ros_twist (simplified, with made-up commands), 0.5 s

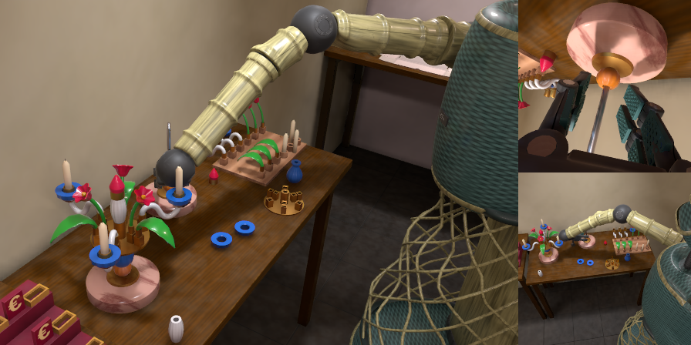R 896 45 90, 16 -77 -62, 98 21 -1, 47. Base. Camera 726 1263 885, -4 -85 -53, -100 0 8

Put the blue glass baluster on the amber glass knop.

twist: {linear: {x: -0.168, y: 0.005, z: 0.089}, angular: {x: 0.00, y: 0.00, z: 0.00}}
gripper: {position: 0.047}
cmd_vel: {linear: {x: 0.000, y: 0.000}, angular: {z: 0.000}}
